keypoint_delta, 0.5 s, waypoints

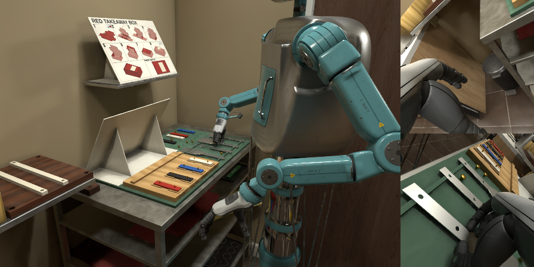R 104 561 1453, 0 100 1, -49 0 -87, 9, tips 17 28 107, 18 62 108, 7 43 74. L 72 528 678, 0 100 0, 100 0 1, 96, tips 15 12 123, 21 -106 124, 4 -106 125. Base. Camera 1432, 0 32 95, 100 0 0

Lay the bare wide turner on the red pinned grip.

R500500500496500492505500509t501508497i502492496m500500494 L500500500 B500500500
